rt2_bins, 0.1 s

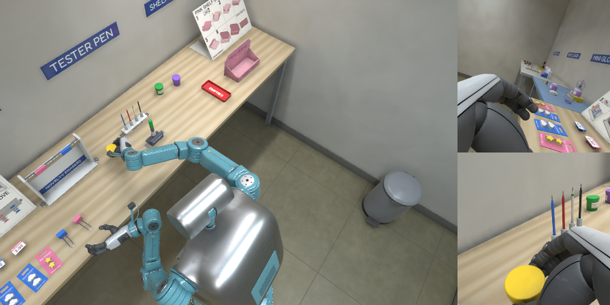R 774 -100 901, 68 31 -67, 41 -91 0, 39, tips 15 17 124, 21 72 125, 4 71 125. L 521 239 941, 86 34 -37, 27 -94 -21, 70, tips 15 -5 124, 21 -89 126, 4 -89 125. Base. Camera -46 304 2143, 25 -47 -84, -84 -54 5

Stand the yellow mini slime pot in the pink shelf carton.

0 116 128 128 128 128 131 191 128 128 128 128 128 128 128 128 128 128 128 128 128 128 128 69 128 128 128 128 128 128 128 128 128 128 128 128
